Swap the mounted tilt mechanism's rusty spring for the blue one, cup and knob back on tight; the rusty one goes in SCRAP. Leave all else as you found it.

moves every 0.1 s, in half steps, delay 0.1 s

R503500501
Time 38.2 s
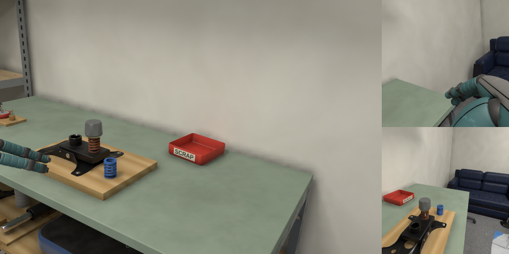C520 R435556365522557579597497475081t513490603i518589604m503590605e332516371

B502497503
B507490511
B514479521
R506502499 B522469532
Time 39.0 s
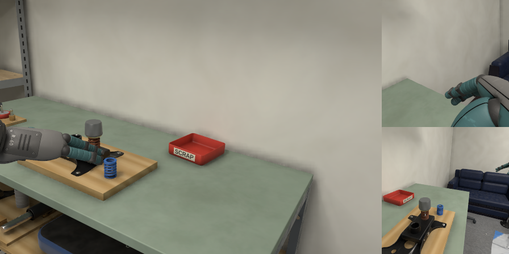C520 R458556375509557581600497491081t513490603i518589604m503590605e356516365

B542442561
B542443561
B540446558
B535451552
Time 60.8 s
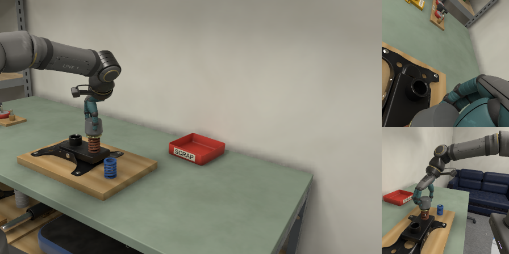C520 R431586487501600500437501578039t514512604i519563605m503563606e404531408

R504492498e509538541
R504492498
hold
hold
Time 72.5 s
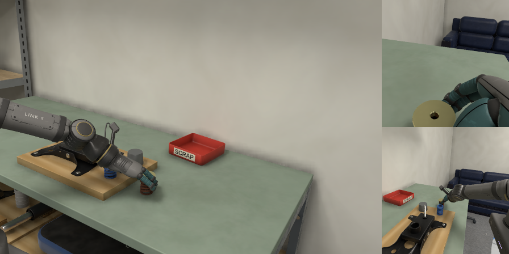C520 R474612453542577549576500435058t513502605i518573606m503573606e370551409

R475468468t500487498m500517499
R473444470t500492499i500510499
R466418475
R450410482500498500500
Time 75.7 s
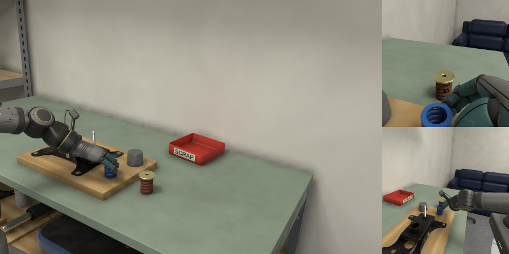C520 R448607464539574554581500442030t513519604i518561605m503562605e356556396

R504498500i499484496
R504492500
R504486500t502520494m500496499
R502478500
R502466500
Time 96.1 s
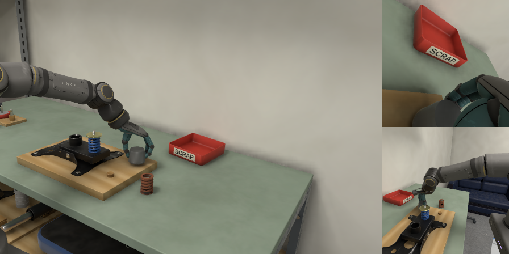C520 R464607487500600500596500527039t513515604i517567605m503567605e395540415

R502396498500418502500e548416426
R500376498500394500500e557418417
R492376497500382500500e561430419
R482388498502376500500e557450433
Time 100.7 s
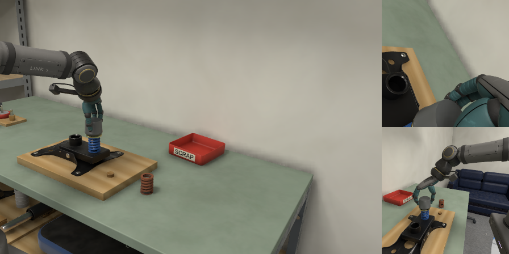C520 R431587486499600499529501596039t512516604i517567605m503568605e375537401

R502500502502638498500
R502500502502618498500
R504496502500580498500
R504494500500544498500
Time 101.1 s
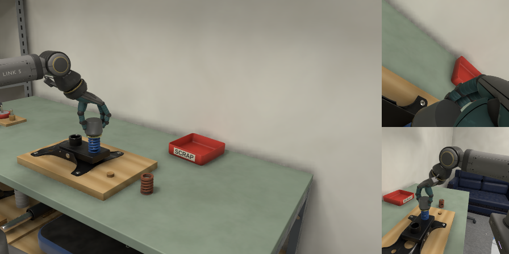C520 R431586487499600500585500553039t512516604i517567605m503568605e367555408

R504492500
hold
hold
hold
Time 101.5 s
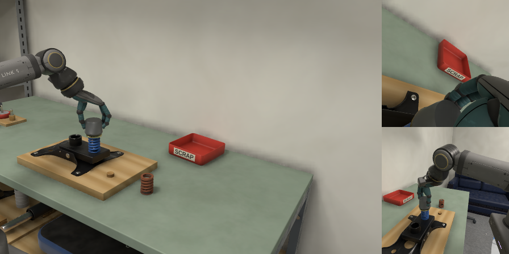C520 R431586487500600500591500542040t512515604i518567605m503567605e367556409

Rt502522495i500486498m500493498
Rt501508499i500495500m500497500
Rt500499500i500501500m500501500
R504492500t500499500m500502500
R509494509500492500500t500499500i500502500m500502500
R514496523500486500500t500499500i500503500m500503500
R515494537500478500500t500495500i500506500m500506500
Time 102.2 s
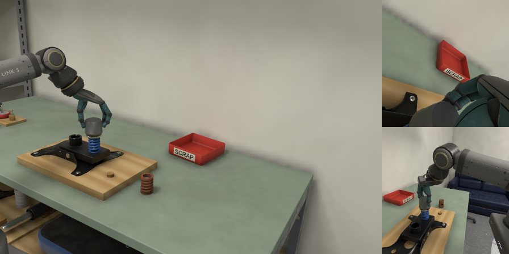C520 R432585487500600500590500543045t512511605i518569605m503569606e368555410

R516492545500476500500t501491500i500509500m500508500
R520492550500474500500t502494500i500506500m500505500e538492527
R528496550500474500500t502498500i500501500m500501500
R542498541500474502500t502502500
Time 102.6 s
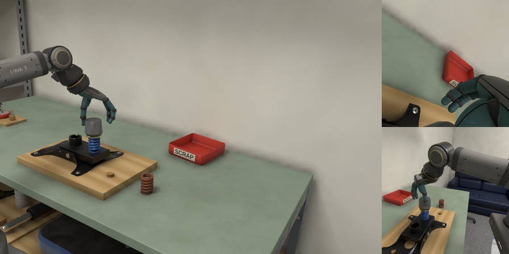C520 R434584494501600500584500554067t512497604i518577605m503576606e373554413

R550500526500474502500t501505500
R554500503500474502500t499507500
R551500482500474500500t495507500
R537500461500472500500t492505500
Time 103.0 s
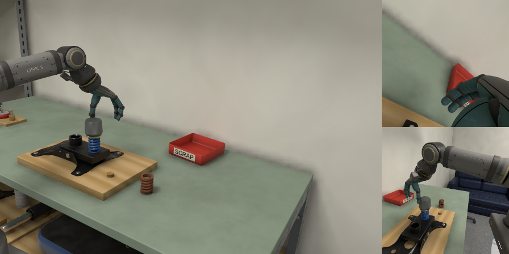C520 R440584498500600500576500565060t521503604i518575605m503575606e379550416

R520500446500472500500t490501500
R491502445502472500500t489496500
R468502451502472500500t492493500
R451504466500472500500t496492500
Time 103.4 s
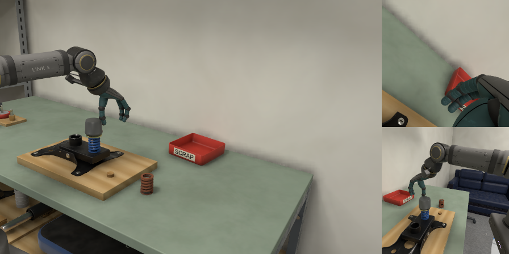C520 R444584491500600500566500575053t510510604i518575605m503575606e377544409

R446502480498474500500t500492500
R457502492498482500500t502493500
Rt504495500
Rt506497500
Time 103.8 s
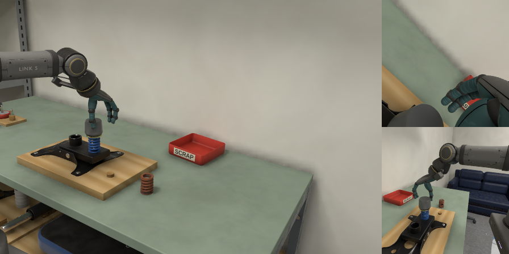C520 R436584488500600500556500583061t506502604i518575605m503575606e374541404

Rt507499500
hold
Rt506501500
Rt505502500
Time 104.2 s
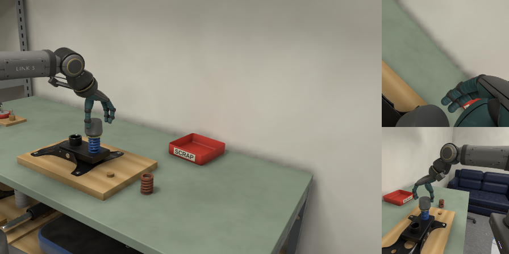C520 R435584488500600500555500584063t511500604i518575605m503575606e374541404

R498500502500498500500t505503500
R489500509500492500500t504504500e498502500
R475500518500484500500e500500502
R469500537500478500500t503504501e507502509
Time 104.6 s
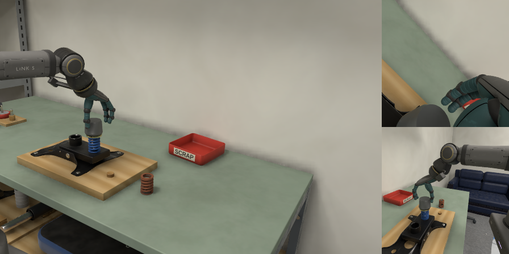C520 R434584488500600500553500585062t513501604i518575605m503575606e374541404

R470500553500476500500t502505501e520504520
R487498563502474500500e535506533
R507500564502474502500t500507501
R532500549502474502500t499507500
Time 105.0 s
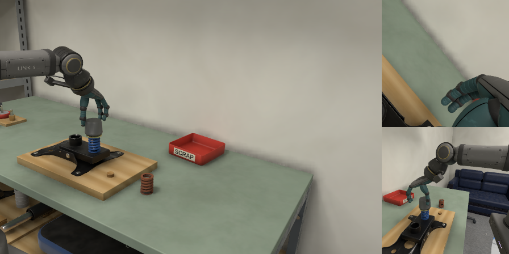C520 R430584496501600499542500591062t516501604i518575605m503575606e378542408

R549500532500474500500t498507500
R557500505500474500500t496506500
R555498481500474500500t494503500
R539500457502474500500t492498500
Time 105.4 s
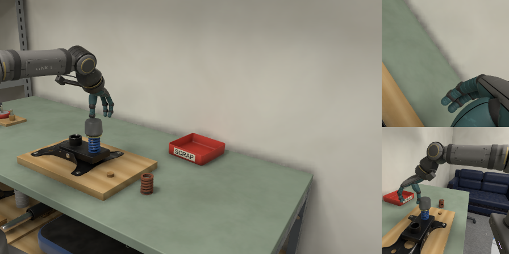C520 R436584501500600499529500596052t518511605i518575605m503575606e386540412

R517500442502472500500t492494500
R487500439502472500500t495491499
R463500447500472500500t498489499
R443500465500474500500t501490499
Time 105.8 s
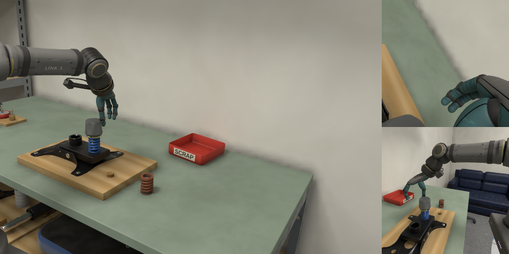C520 R439584493501600500515499599053t508509604i518575605m503575606e387534405

R433500488498474502500t504492500
R433500514498474502500t506495500
R445500537498474500500t508499501
R464500553500474500500t508502501
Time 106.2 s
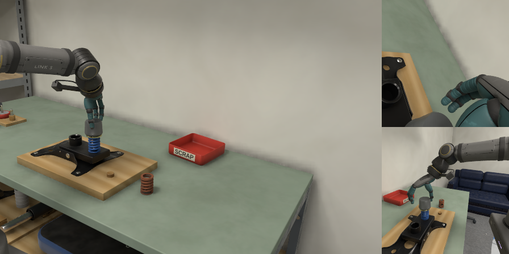C520 R429584491500600500501500600065t509497604i518575605m503575606e386532402

R489500561500474500500t505505501
R519502555500474502500t502507501
R540502541500474502500t499508501
R553502516502474500500t495508500
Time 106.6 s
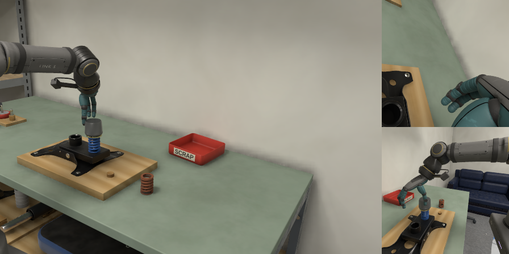C520 R426585500500600499487501599063t521500604i518575605m503575606e391536410

R559502491502474500500
R551502464502474500500t491499499
R536504445500474500500t490492500
R504502433500472502500t493486500
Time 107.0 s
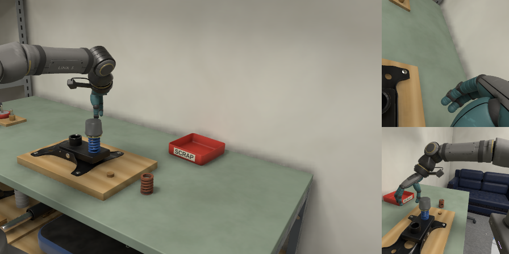C520 R434585499501600500474500597047t513516604i518575605m503575606e397535411

R477500436500474500500t497486500
R452500450500474500500t501489499
R437500469500474500500t504492499
R433500496500474500500t506496500
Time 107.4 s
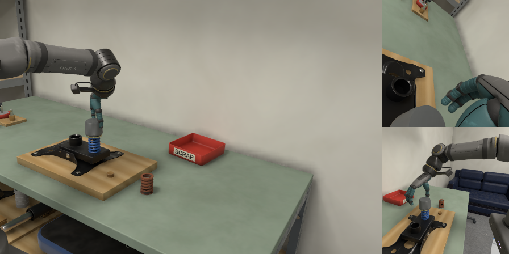C520 R431585490501600500461500592063t505500603i518575605m503575606e396530405

R439498519500474502500t507500501
R455498542500474502500t506504501
R476500554500474500500t504507501
R505502556500474500500t500508501
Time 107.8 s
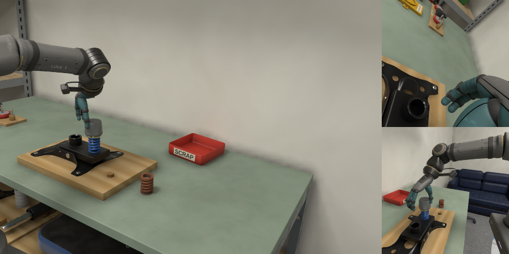C520 R422585492500600500448500586066t516496604i518575605m503575606e395533408

R530502546500474500500t496507500
R550502526500474502500t493506500
R562504503500474502500t491502500
R560504475500474502500t490496500
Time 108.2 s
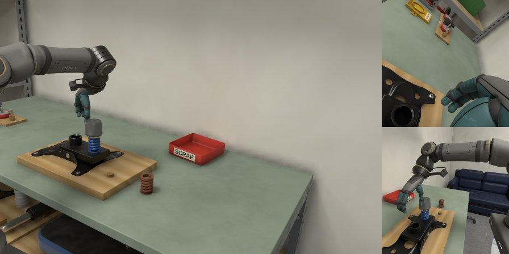C520 R424585499500600500437500578051t519511604i518575605m503575606e402539415

R548504452500474500500t492491500
R523502434500474500500t497488499
R496500430500474500500t500489499
R469500438500474500500t504491500
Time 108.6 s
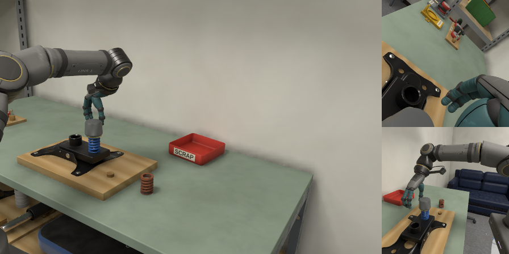C520 R431585493500600500427500568057t505506604i518575605m503575606e405537414

R450498454500474500500t507494500
R438498479500474500500t508498501
R436500503500474500500t508502501
R448500528498474500500t505505501
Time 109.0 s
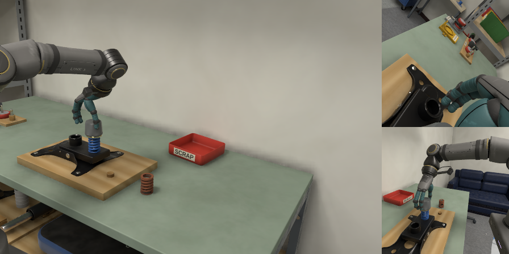C520 R424585486500600501418500557067t512496604i518575605m503575606e401534410

R466500545498474500500t502507501
R494500553500474502500t499508501e533560557
R518502551500474502500t494508500
R543504537500474502500t493504500
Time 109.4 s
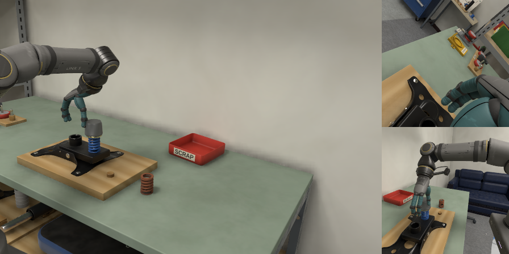C520 R418585492500600500411500545058t522504605i518575605m503575606e404541417

R559506515500474500500t491499499
R565504487500474500500t491494499
R561504461500474500500t493490500
R541502440500474502500t498488500
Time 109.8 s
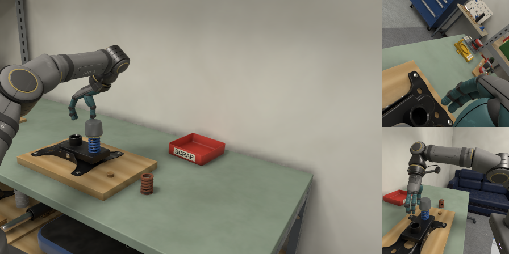C520 R425585495501600500405501532051t509512604i518575605m503575606e413547422

R520502432500474502500t503489500
R509504439500474500500t506493500
R508508455500476500500t508496500
R517510485500480500500t508500501
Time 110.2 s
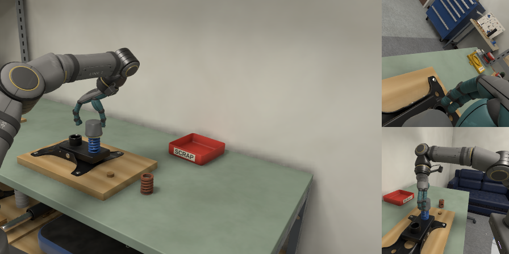C520 R429586485500600500402500518064t508499603i518575605m503575606e411543419

R521512508498484500500t506501501
R517508517t502504501
R511506513500494500500t499504500
hold
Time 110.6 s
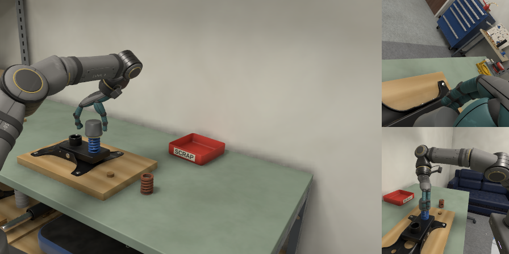C520 R431588486500600500400500510061t514501604i518575605m503575606e415547422

Rt499502500
R502498500500500500500
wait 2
Rt500501500
Rt500505500i500495500m500495500
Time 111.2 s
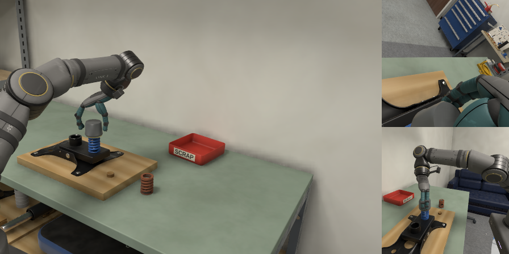C520 R431588486500600500400500509059t513503604i518575605m503575606e415548422

hold
Rt500505500i500495500m500495500
Rt500505500i500495500m500495500
Rt500505500i500495500m500495500
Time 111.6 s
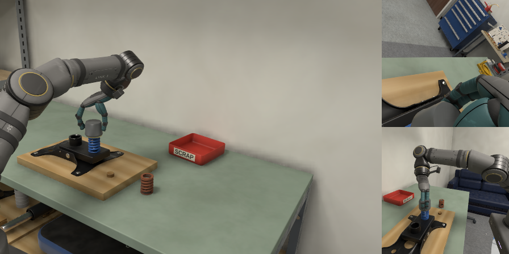C520 R431588486500600500400500509048t513509604i518569605m503570606e415548422

R500498500500504500500i500495500m500494499
R500498500500528500500t500499500i500495500m500499499
R500500500500560500500i500495500
R500500502500596500500t500501500i500499500
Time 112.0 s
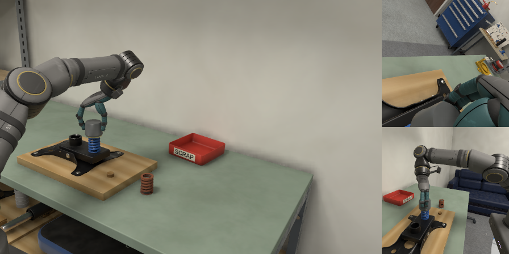C520 R431588486500600500402500520045t513508604i518564605m503568605e413545420

R500500502500622500500t500512499i500494499m500495499
R502500502500638500500t502524496i499488497m500492498
R502498500500648500500t503532493i499483496m500490498
R502498500500652500500t503530493
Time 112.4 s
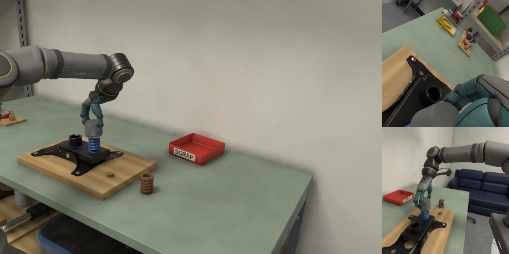C520 R431588487500600499437501578041t512510604i518563605m503566604e398535411

R502500500500652500500t504531492i499482495m501490498
R504500502502646500500t508530493
R504498502502638498500i499481495
R504498502502626498500t507529493
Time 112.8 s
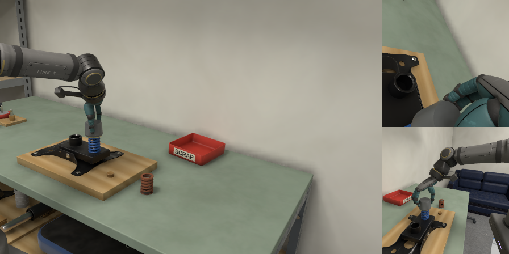C520 R432588487499600499511501599040t510512604i518564605m503566605e381534402

R502498502502614498500e403594516
R502498502502602498500
R504498502502590498500
R504498502500580498500t509529493
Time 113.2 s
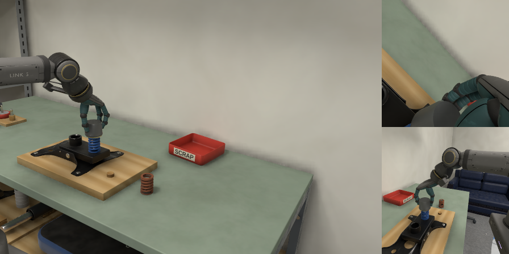C520 R432588487500600500563500578040t508512604i520563605m504566605e368548405

R504500500500572500500t512529493i497481495
R506500500500564500500
R506500500500556500500t515530493e504530522
R506498500500540500500
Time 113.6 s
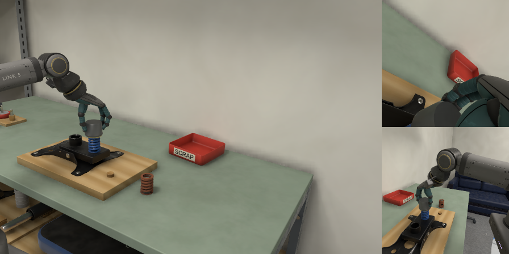C520 R432588487500600500586500551039t506512604i520563605m504565605e366556409

Rt517530492
R504498498500512500500
Rt519531492
hold
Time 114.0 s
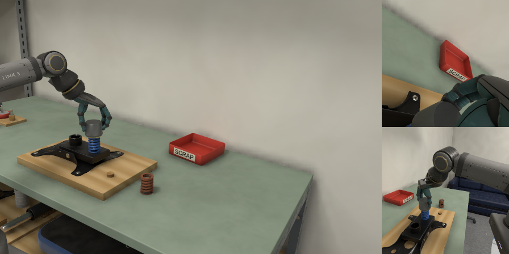C520 R432588487500600500590500544039t506512604i520562605m504565605e367557409

Rt521531491i496481494
Rt512516498i498490498m500495499
Rt499500500i500499500m500500501
R504496500t499499500i500501500m500501500
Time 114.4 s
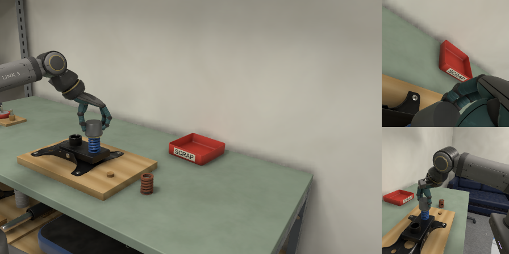C520 R432588487500600500590500543042t505510604i521563605m504565605e367557409

Rt500499500i500502500m500502500
R502494500t501499500i499502500m500503500
R502488500t501498500i500503500m500503500
R502476500t504493500i499509500m500508500
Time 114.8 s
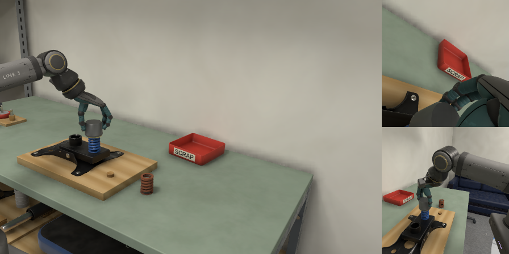C520 R432587487500600500591500542046t505508604i520566605m504568605e367557410

R502462500t507488500i498513500m500513500
R507452491504506500500t506486500i498517500m500517500
R518448478512514499500t504486499i498517499m500516500
R535458459522526498500
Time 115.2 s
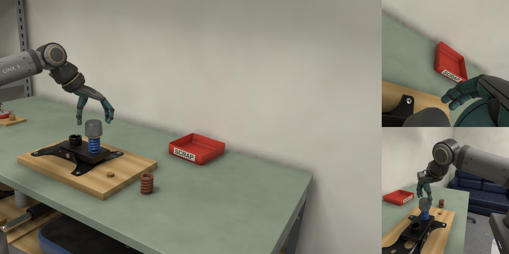C520 R433581486500600502592499540078t512494604i519584605m504585606e368555409

R551476438534538497500
R564494422542546495500e456506455
R569504412548552494500e455500448
R571512410548554494500e461496447
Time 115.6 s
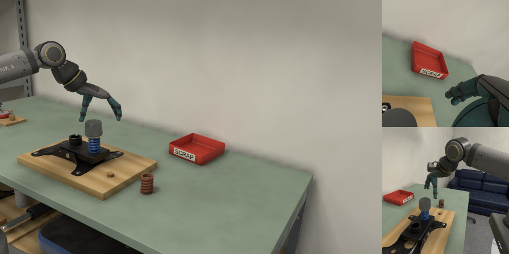C520 R441578477505598521598491518081t512489603i518589604m503590605e362555403

R571520410548556494500e466500453
R569532414548556494500e469512462
R565546418548556494500e471518468
R564562420548556494500e476518474
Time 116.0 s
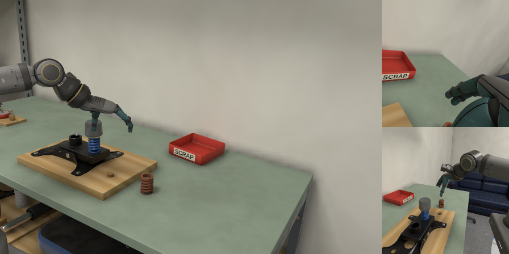C520 R452582464517589543598488485081t512489603i518589604m503590605e357555397

R560578423548556494500e482518481
R558588425548556494500e487518491
R556594429548554492500e492522503
R551588438544548492500e497522512
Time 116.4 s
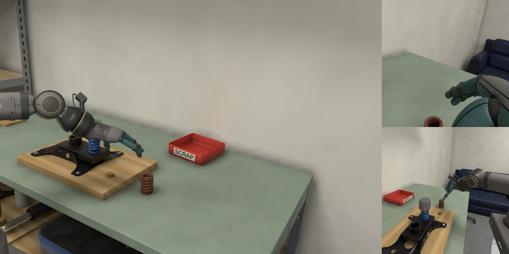C520 R461594453535575556589493455081t512489603i518589604m504590605e355558394

R542574448536540495500e500526518
R529550465526528498500e499524516
R516528481e501518512
Re500510506
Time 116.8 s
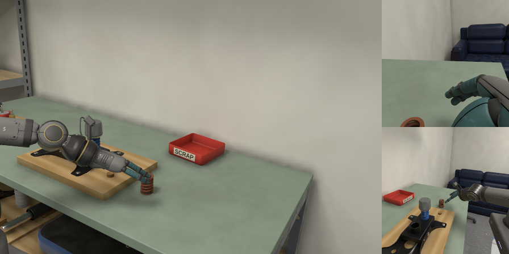C520 R467603446547564561579500439081t512489603i518589604m504590605e355561397

R504504498
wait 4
R502500502
hold
hold
hold
R513516517t500503501i500494501m500497500
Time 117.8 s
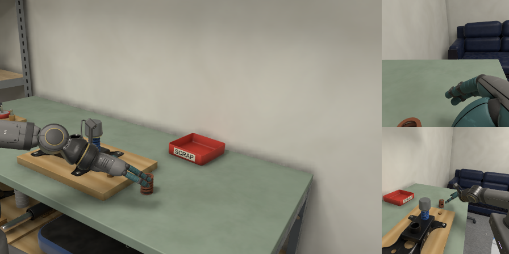C520 R467604446548564561578500438081t512489603i518589604m504590605e355562397

R525530532t500508501i500488501m500492500
R536546547t500512501i500485501m500488500
R540550549t500512501i500488500m500488500e541512561
R534542541t500512500i500488500m500488500e538508551
